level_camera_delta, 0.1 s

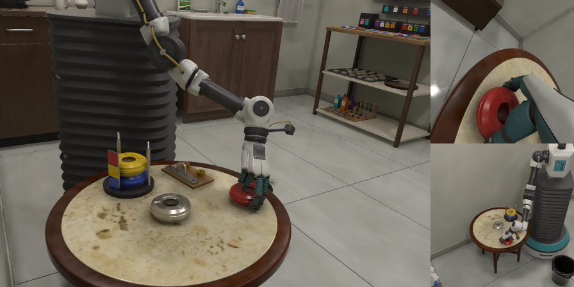R 126 500 885, -23 97 9, 20 14 -97, 91, tips 15 -7 124, 24 99 125, 6 99 126, -9 41 58, -21 41 53. Base. Camera 1030, 2 38 93, 100 -6 0

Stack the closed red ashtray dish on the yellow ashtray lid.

R501492499500500500486t501523503i499488502m500491500r499501498l500501498 B500500500
